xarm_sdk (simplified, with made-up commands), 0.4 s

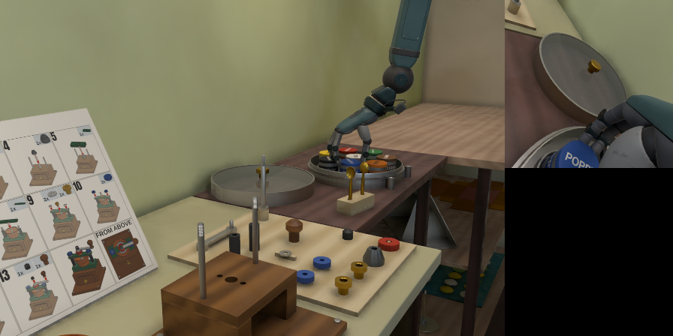R 534 224 926, 0 0 -100, 92 40 0, 45, tips 15 16 124, 24 75 125, 5 75 125. Base. Camera 160 1484 1250, 45 -86 -26, -89 -46 -1
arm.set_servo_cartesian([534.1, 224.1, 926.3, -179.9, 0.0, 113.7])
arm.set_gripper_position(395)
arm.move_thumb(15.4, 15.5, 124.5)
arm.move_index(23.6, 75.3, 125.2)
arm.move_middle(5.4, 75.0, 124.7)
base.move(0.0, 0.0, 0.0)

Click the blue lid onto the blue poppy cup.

arm.set_servo_cartesian([534.1, 224.3, 920.4, -179.9, 0.1, 113.7])
arm.set_gripper_position(536)
arm.move_thumb(15.3, 4.8, 123.5)
arm.move_index(23.8, 86.2, 125.3)
arm.move_middle(5.4, 85.9, 124.9)
base.move(-0.1, 0.0, 0.0)
